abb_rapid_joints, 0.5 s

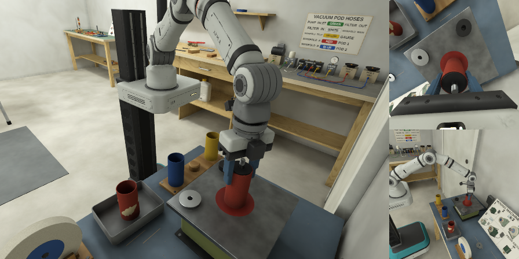R joints 29 53 67 0 60 0, 656 -334 211, 1 0 -100, 49 87 1, 55. Torso joints 583. Base. Camera 791 -710 549, -51 70 -50, 79 61 5
MoveAbsJ [29.4,52.8,66.9,0.5,59.8,-0.1], vmax, fine, tool0;
g_MoveTo 54.6;
Set_torso [582.5];
Set_base [0.0,0.0,0.0];

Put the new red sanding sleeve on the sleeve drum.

MoveAbsJ [29.4,51.3,66.8,0.4,61.4,0.0], vmax, fine, tool0;
g_MoveTo 75.6;
